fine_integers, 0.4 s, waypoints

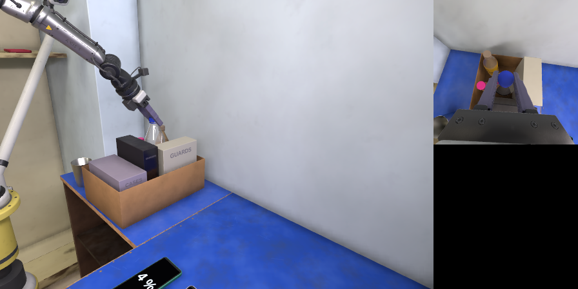R 400 305 265, 42 46 -78, 75 -66 0, 31. Camera 566 -595 518, 5 94 -35, 100 -4 4
40023,30520,26500,-24955,-11219,-8742,3131

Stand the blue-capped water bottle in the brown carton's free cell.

40024,30520,26300,-24960,-11220,-8732,6232
